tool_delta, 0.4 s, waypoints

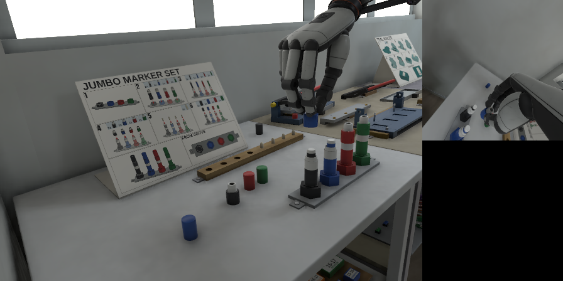R 188 135 564, -15 99 -6, -85 -15 -50, 12, tips 22 48 177, 34 82 178, 9 81 179, -14 58 87, -30 57 79. Base. Camera 1167, -3 32 95, 100 10 0

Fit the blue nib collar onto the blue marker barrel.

R518469498501503497488t500507498i499499500m500493497r500500500l501500500 B500500500
